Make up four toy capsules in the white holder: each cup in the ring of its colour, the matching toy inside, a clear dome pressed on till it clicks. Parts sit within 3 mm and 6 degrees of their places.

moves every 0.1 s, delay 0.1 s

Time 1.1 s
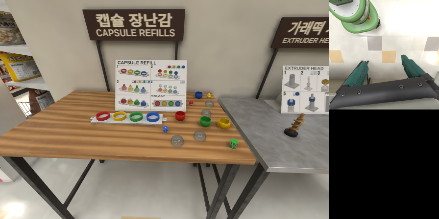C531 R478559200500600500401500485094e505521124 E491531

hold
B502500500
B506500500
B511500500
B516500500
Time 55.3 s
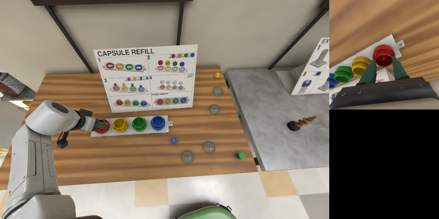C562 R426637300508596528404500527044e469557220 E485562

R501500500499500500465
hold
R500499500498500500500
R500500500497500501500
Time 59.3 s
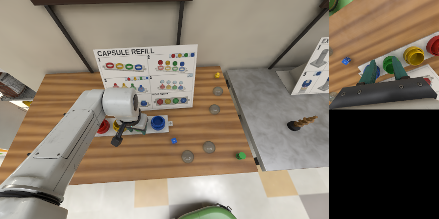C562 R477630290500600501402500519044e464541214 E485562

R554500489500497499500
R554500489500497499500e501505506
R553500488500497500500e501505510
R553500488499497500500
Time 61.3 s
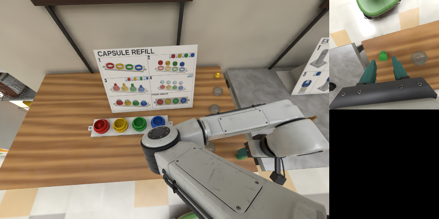C562 R584635266500600500400500501044e501582262 E485562

hold
hold
R499507500
R499515501
R499518501
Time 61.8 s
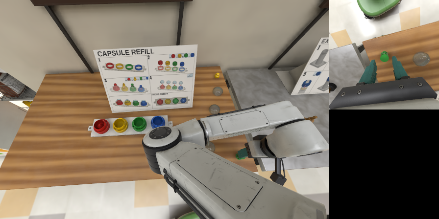C562 R584637266500600500400500501044e501583262 E485562

R499516500500500500476
R500510500
R500504500
R500501500
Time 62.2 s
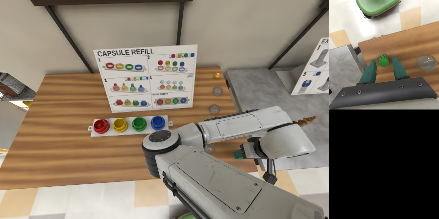C562 R584643266500600500400500500044e501584260 E485562

hold
hold
hold
hold
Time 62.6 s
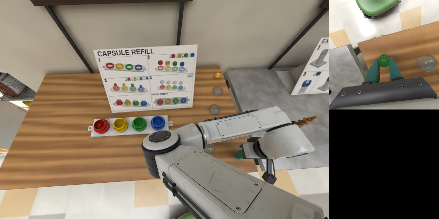C562 R584644266500600500400500501027e501584260 E485562

hold
R499488500500500500493
R496474501500499500504
R487463504500497500500
R476460508500494500500e478473505
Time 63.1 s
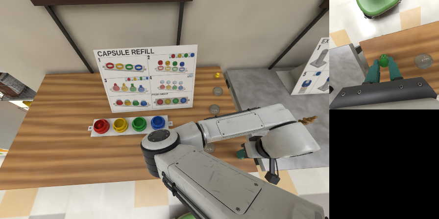C562 R583638266500600500400500500027e500583260 E485562

R464468512499492500500e466461499
R455480515499491500500e459462481
R449490516500489500500e459470464
R447496517500488500500
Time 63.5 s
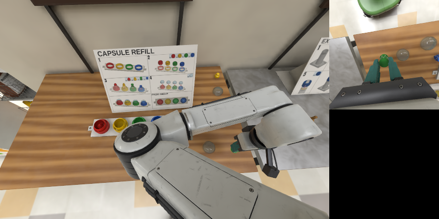C562 R569625271500600500401500489027e487569258 E485562

R447499517500488500500
R447500517500488501500
R447500517500487501500e484491458
R447500517500487500500e488493461
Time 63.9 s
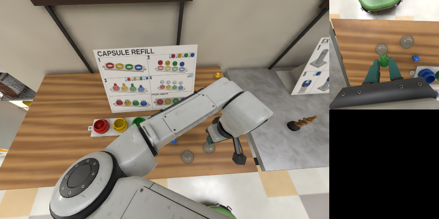C562 R546624279500600500404500471027e473559239 E485562

R448500517500486500500e490490468
R448500517501486501500e492489474
R448500517501487501500e494490479
R447500517500487500500
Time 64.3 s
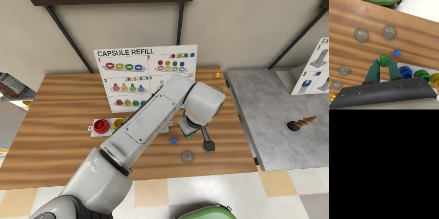C562 R523624286500600500412500452027e469556225 E485562

R447500518500487500500
R448500517500488500500
R447500517500489501500
R448500517500489501500e498494501
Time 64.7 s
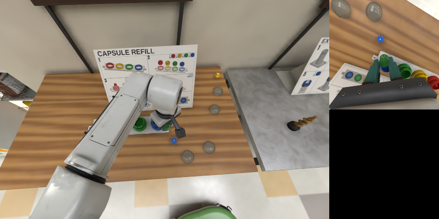C562 R500624294501600500423500437027e467553219 E485562

R448502517501490501500e499495505
R451505516501492500500e500498507
R462509512500495500500
R476512508500497501500
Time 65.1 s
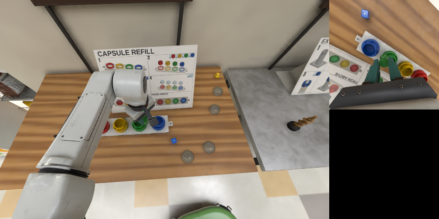C562 R478625301500600500433500426027e467552221 E485562

R489508504501498501500
hold
hold
R501500500
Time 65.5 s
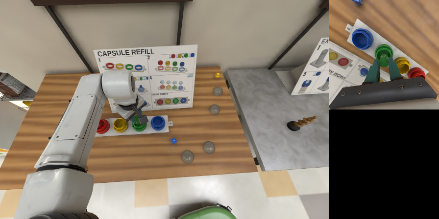C562 R471629303500600500435500424027e468553222 E485562

hold
hold
R501511500
R501523501
R501524501
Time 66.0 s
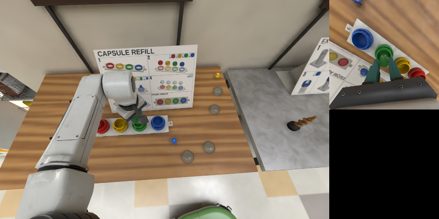C562 R471631303500600500435500424027e468554222 E485562

R500517500500500500517
R500509499
hold
hold
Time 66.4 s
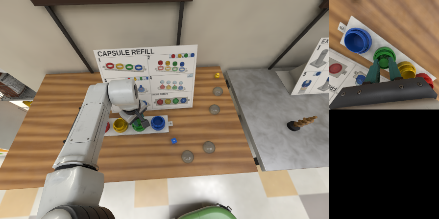C562 R471639304500600500435500424029e470559223 E485562

hold
hold
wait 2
R507490501500499500496e497493502
R516481503500497500500
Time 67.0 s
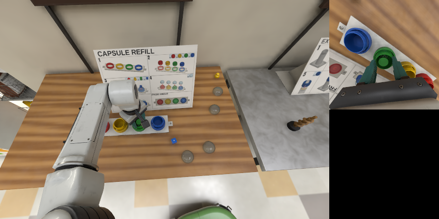C562 R471638304500600500435500424044e470559223 E485562

R531480507500494500500
R545486510500491500500
R553493512499489500500e504503520
R555497512499488500500
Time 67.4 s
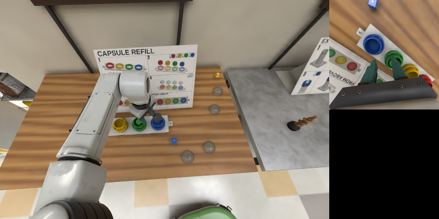C562 R484631306500600501442500419040e469557226 E485562

R555499512500487500500
R555500512500485500500
R555499512500484499500e514513528
R555499512500484499500e515511530
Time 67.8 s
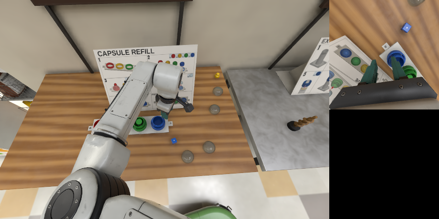C562 R508631311500600500459500409040e474561237 E485562

R554500511500484500500e518513531
R555500511500483500500e522515532
R555499512500482500500e525515532
R554500512500482500500e528514533
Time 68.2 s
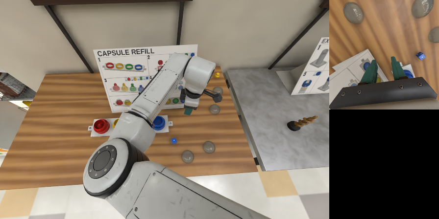C562 R531630316500600500483500401040e482567251 E485562

R554500513500483500500e530513533
R554500515501483500500e533511533
R550500522501483500500e536508535
R545499530500484500500e538503536
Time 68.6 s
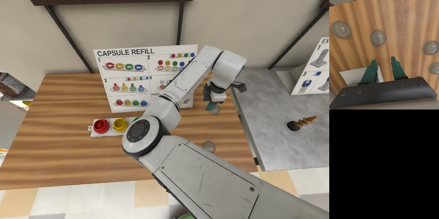C562 R555630322500600500509500400040e495573265 E485562

R538499538500484500500e539498536
R531500545501485500500e539493534
R526500549501486500500e539489533
R523499551501487499500e541486532
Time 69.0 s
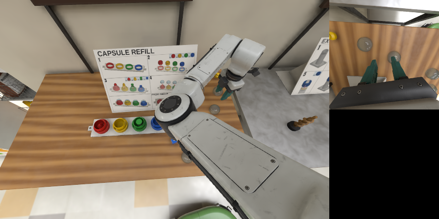C562 R572631338500600499533500405040e512572281 E485562

R521499552501488499500e543483530
R520499551501490500500
R516499541501493500500
R511499529501496500500
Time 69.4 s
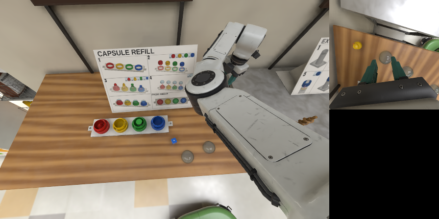C562 R582631359500600499549499413040e532565294 E485562

R505499517502498500500
hold
hold
hold
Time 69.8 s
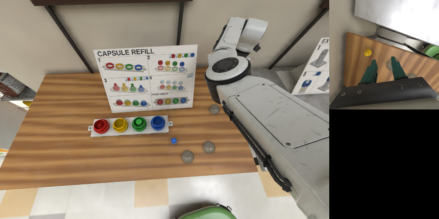C562 R586631367500600500553500415040e541561298 E485562

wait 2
R499499500
hold
R499499500
hold
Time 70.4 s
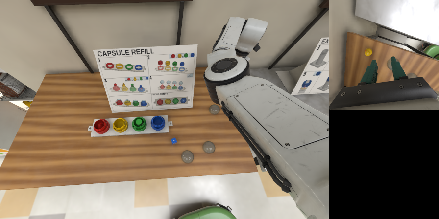C562 R585630367500600500553500415040e540561298 E485562

hold
hold
B503500500
B509500500
B516500500
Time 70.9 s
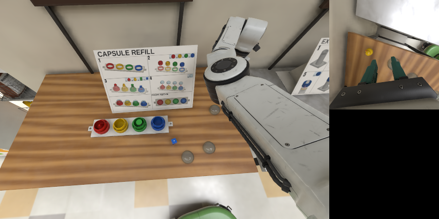C562 R585630367500600500553500415040e540561298 E485562

B522500500
B525499500
B524499500
B519500500
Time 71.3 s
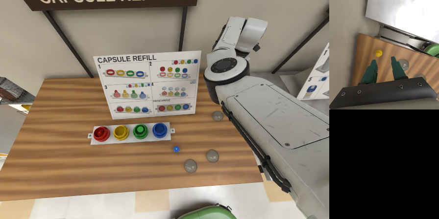C562 R585630367500600500553500415040e541561297 E485562

B511500500
hold
hold
hold
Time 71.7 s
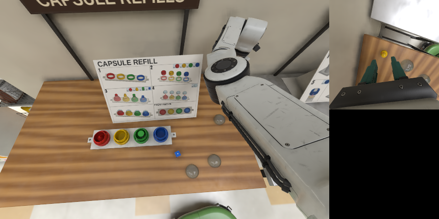C562 R585630367500600500553500415040e540561298 E485562

hold
hold
R500505500
R500510500
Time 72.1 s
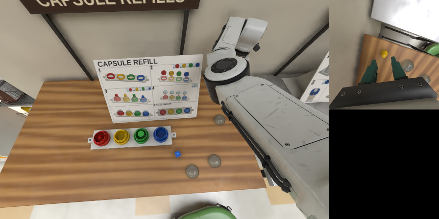C562 R585631367500600500553500415040e540561298 E485562

R500512499
R500510499
R500506499
R500502500
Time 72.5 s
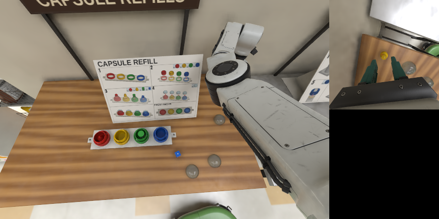C562 R585635367500600500553500415040e542563297 E485562

R500500500
hold
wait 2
R500508500
R500517500
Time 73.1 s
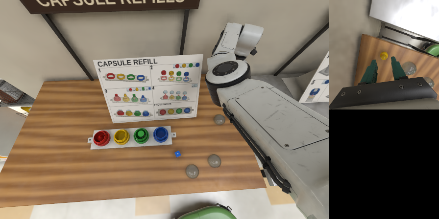C562 R585636367500600500553500415040e542563297 E485562

R500521500
R500518501500500500472
R500511500
R500505500
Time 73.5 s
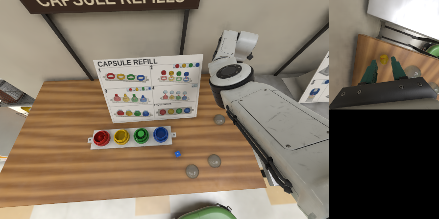C562 R585643367500600500553500415040e546565297 E485562

hold
hold
hold
hold
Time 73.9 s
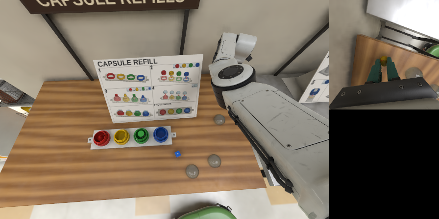C562 R585645367500600500553500415018e546566297 E485562

hold
R500499500500500500493
R500499500500500500504
hold
R500500499
hold
R500498499
R500488499
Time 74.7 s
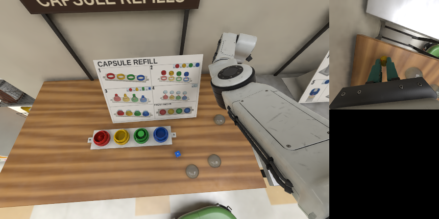C562 R585645367500600500553500415017e546566297 E485562

R499476497500501500500
R498465488500505500500e473494498
R496460477500510500500e463496494
R493466464499513500500e459502488
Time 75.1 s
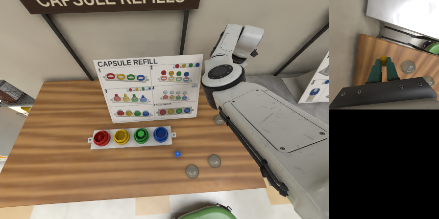C562 R584634364500600501548501412017e539565296 E485562

R492478454499515500500e459509482
R492489449499517501500e464513479
R491496448499518501500e467513477
R492500450498519500500e471511477
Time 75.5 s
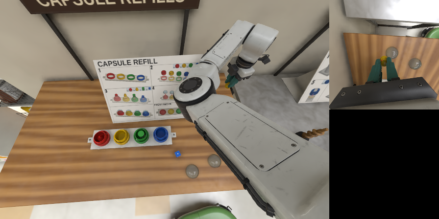C562 R581625344500600501527501404017e522567289 E485562

R492500452498519500500e474509478
R492501455499518500500e476508479
R490500457499518500500e476506479
R486500460499518500500e476503479
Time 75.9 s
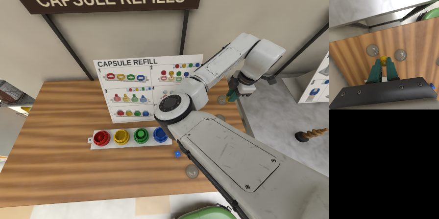C562 R577625325500600501500501400017e510572279 E485562

R482500464499519500500e474500478
R475500470499519500500e473496477
R470500477499518500500e471493475
R466500484499518500500e471490475
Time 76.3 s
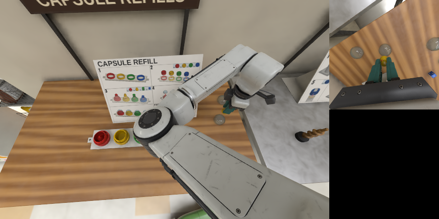C562 R568625310500600500472500404017e498572270 E485562

R464500488500518500500e472487476
R463500491500518500500
R463500492500518501500
R463499493499518501500
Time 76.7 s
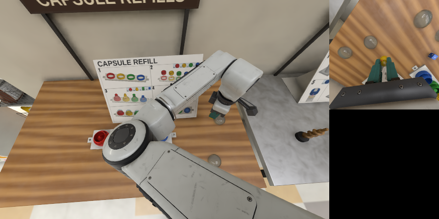C562 R552625305500600500447500415017e486567259 E485562

R463499494500518500500
R463500493500518500500e480482475
R464500493500518500500e482481476
R463500493499518500500e484483476
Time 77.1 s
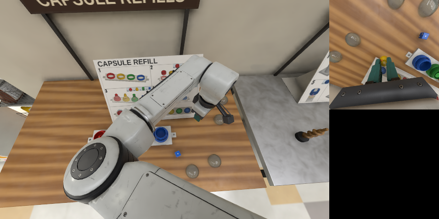C562 R536625303500600500426500432017e477560248 E485562

R463499493499518500500e485484476
R463499493500518500500e487484476
R463499493500518500500e488484475
R462500493500518500500e490485476
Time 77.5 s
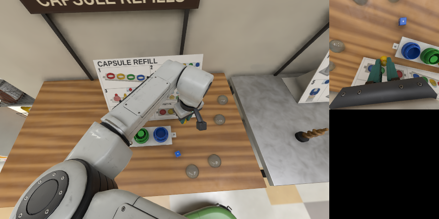C562 R520625300500600500411500455017e470553237 E485562

R461500493500518500500e491486476
R460499492500519501500e492486477
R459500492500519501500e494488478
R458500492500518500500e495488478
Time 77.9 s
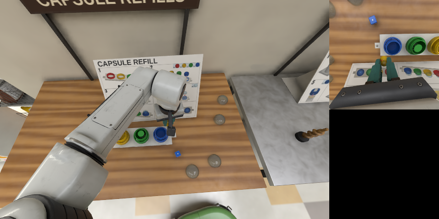C562 R503625297500600500402500481017e466546227 E485562

R457499492500518500500e496489479
R454499491500518500500e497490481
R453500491500518500500e497490481
R450500491500518500500e498492483
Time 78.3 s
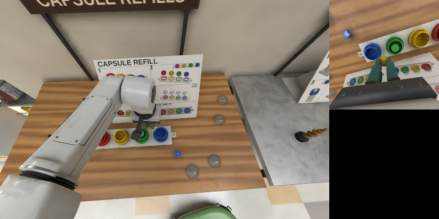C562 R484625293500600500400500508017e464542218 E485562

R449501490500517500500e499494485
R448502490500516501500
R450505491501514501500
R462509493500511500500
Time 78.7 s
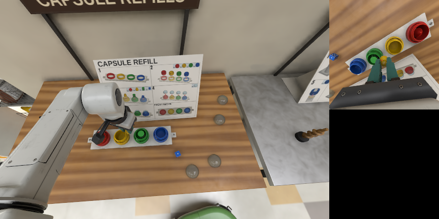C562 R461626289500600500405500532017e464540212 E485562

R476511495500507500500
R489508498500504501500
hold
hold
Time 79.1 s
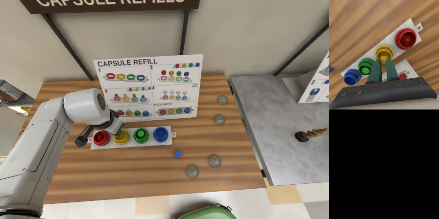C562 R452629287500600500409500541017e464542211 E485562

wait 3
R501499500
hold
R501500500
hold
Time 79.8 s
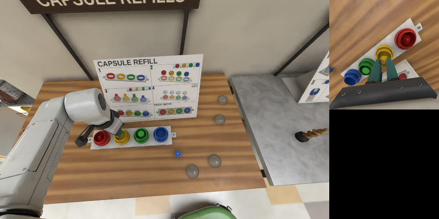C562 R452629287500600500409500540017e464542211 E485562

hold
R500510501
R500520501
R501521500e502510505
R501516500500500500522
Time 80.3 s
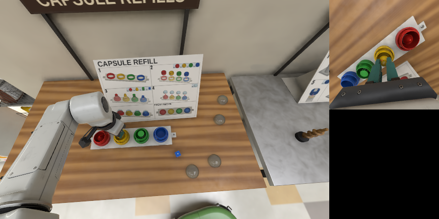C562 R453635288500600500409500541017e465545212 E485562

R500508500
hold
hold
hold
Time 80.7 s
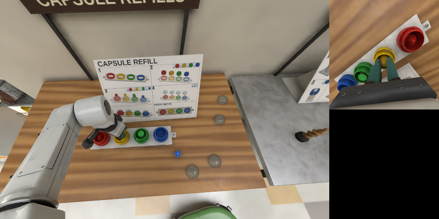C562 R453638288500600500409500541023e465547213 E485562

R500500500
hold
hold
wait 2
R502490500500499500460
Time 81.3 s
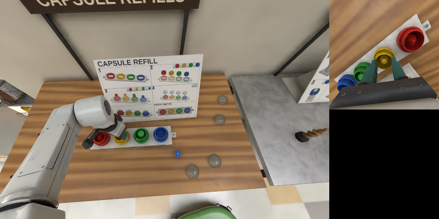C562 R453638288500600500409500541039e465547213 E485562

R506482500500497500500
R516482501500491500500
R526488502500486500500
R530494502500484500500e499495500
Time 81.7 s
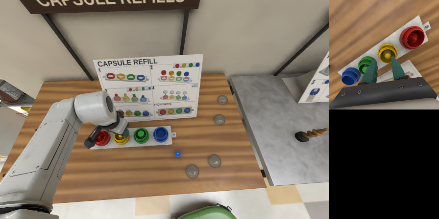C562 R458632288500600500405500532039e465544211 E485562

R530499502500484499500
R531503503500484499500
R531506503500485500500
R522511502500490500500
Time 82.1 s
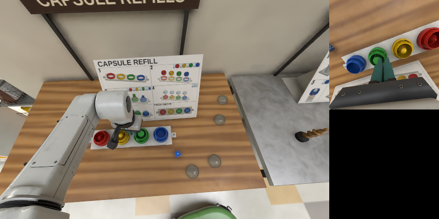C562 R471632289500600500400500508003e465544212 E485562

R511516500500495500500
R504514500
R502510500
R500505500
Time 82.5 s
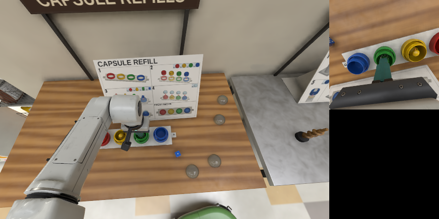C562 R475638289500600500400500501000e466549213 E485562

R500503500
R499501499
R499501498
R499501497
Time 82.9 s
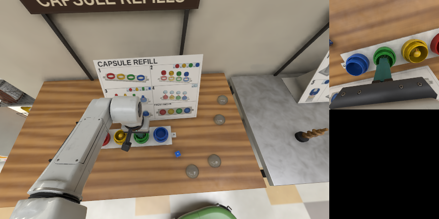C562 R475639289500600500400500501000e466550213 E485562

R500500498
R500496499
R500493500500500500540e498493501
R500494501500500500540
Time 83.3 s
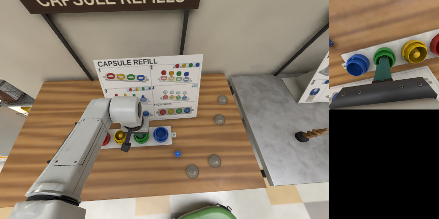C562 R475638289500600500400500501000e466549212 E485562

R501496501500500500540
R501498501500500500540
R500499500500500500540
R500500500500500500534
